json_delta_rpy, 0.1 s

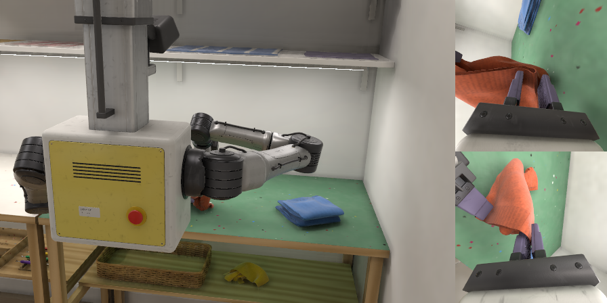R 487 -111 980, 64 2 -77, 77 2 64, 6. L 447 -69 857, 39 -88 -28, -30 16 -94, 29. Base. Camera -984 -388 1456, 95 13 -29, 14 -99 3

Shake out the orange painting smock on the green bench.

{"right": {"position": {"x": -0.2, "y": -9.3, "z": -3.2}, "grip": 0.08}, "left": {"position": {"x": 0.5, "y": -2.1, "z": -0.1}}}
